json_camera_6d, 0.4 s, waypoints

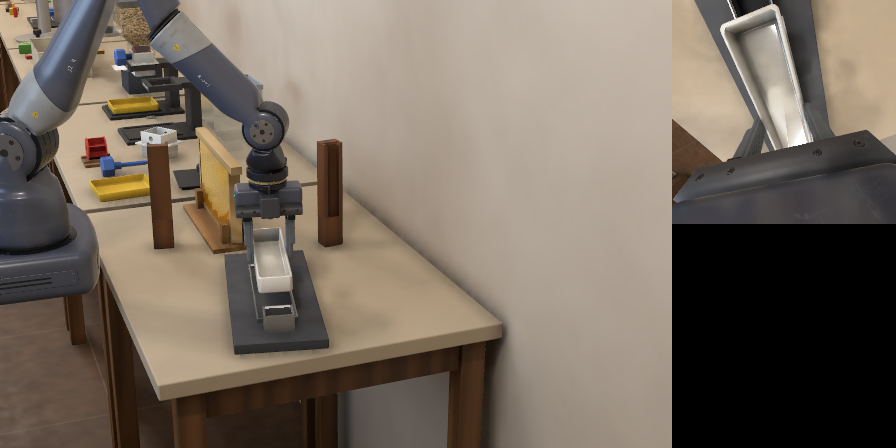R -113 48 1819, 1 94 35, 99 -6 12, 56. Base. Camera 777, -1 -94 -35
{"arm": {"position": [-0.113, 0.048, 1.819], "rotation": [-0.133, -0.346, 0.929, 0.991, -0.055, 0.122], "gripper": 0.056}, "base": [0.000, 0.000, 0.000]}

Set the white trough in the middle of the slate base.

{"arm": {"position": [-0.113, 0.056, 1.822], "rotation": [-0.133, -0.345, 0.929, 0.991, -0.056, 0.121], "gripper": 0.046}, "base": [0.000, 0.000, -0.001]}
